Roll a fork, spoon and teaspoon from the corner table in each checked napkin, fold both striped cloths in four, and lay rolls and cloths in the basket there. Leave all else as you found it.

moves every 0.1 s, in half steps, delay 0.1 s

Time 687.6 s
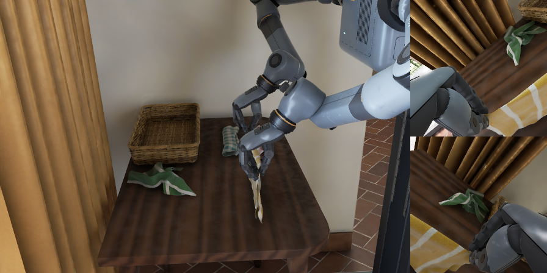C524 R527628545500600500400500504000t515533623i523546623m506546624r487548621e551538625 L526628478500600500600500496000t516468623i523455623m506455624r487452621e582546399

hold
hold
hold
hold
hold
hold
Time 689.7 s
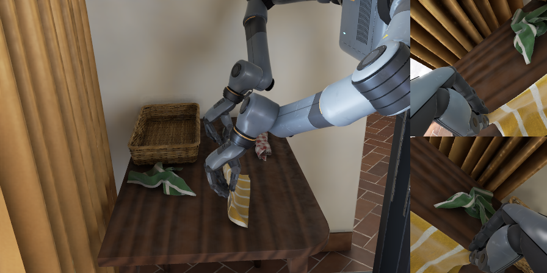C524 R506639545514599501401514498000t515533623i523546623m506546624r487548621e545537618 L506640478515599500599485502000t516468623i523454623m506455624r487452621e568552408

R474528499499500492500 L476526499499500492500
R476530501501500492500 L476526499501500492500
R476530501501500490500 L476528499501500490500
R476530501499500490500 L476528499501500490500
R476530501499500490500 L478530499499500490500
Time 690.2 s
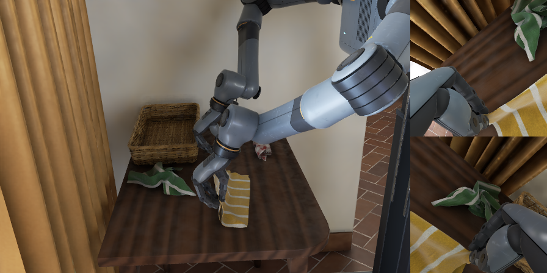C524 R499646545522597500403522498000t515533623i523546623m506546624r487548621e542540613 L500647477524597500597476502000t516468623i523454623m506455624r487452621e563553412

R478532501501500488500e484508470 L480530498499500490500
R480532500501500488500e484508468 L480530498501500490500
R480532498501500490500e489512471 L482532498501500492500
R480534500501500492500e491518471 L484532498499500492500
R484534500501500492500e490518469 L484532500499500492500
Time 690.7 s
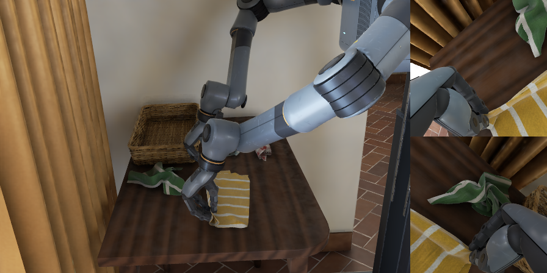C524 R494656544533594500406533498000t515534623i523546623m506546624r487548621e539543606 L495656477533594501594467502000t516468623i523454623m506455624r487452621e558557419

R486532500499500492500 L484530500499500492500
R490520501 L492518499
hold
L502500500
hold
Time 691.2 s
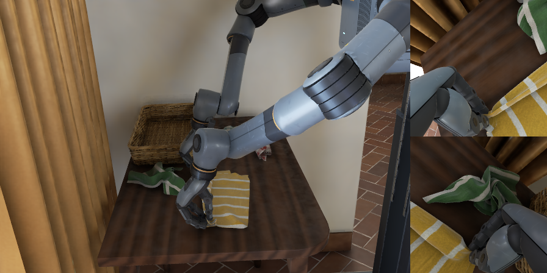C524 R491661544537593500407537498000t515534623i523546623m506546624r487548621e537547600 L493661477537593500593463502000t516468623i523454623m506455624r487452621e555559424

hold
hold
hold
R500502502
hold
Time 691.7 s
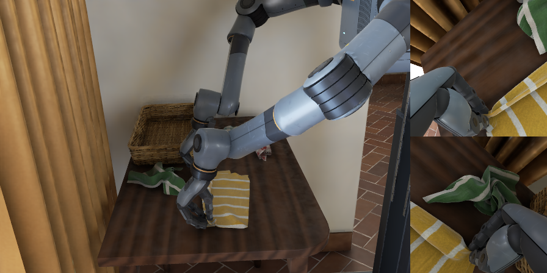C524 R491661545537593500407537498000t515534623i523546623m506546624r487548621e537547600 L493661477537593500593463502000t516468623i523454623m506455624r487452621e555560424

hold
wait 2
Rt503515495i499493497m500498498r500502500
R498500502t502505498i501505501m500508500r499510501 L500502498
R496500500t502494501i502518502m500521503r499516501
R496502500t501489501i502521501m500516501r498518501 L500504500
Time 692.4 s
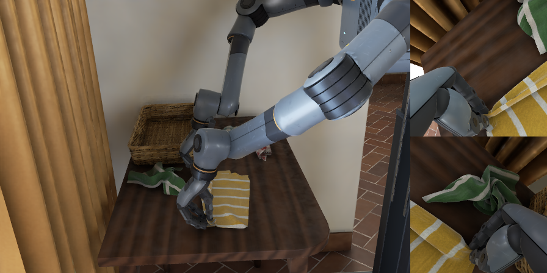C524 R491661545537593500407537498000t516535622i524550624m506551624r487554621e537547600 L493661477537593500593463502000t516468623i523454623m506455624r487452621e555560424

Ri502518500m500514500r499510499
R498502500i501509500r499507499 Lt503480494
hold
L500500500
R500498498
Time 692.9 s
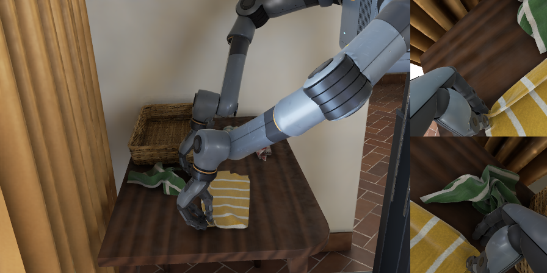C524 R490662545537593500407537498029t516524623i526570625m506569625r485570621e537547600 L493662477537593500593463502000t516468623i523454623m506454624r487452621e555560424

hold
hold
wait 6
R498486504
R495474509
R495470511
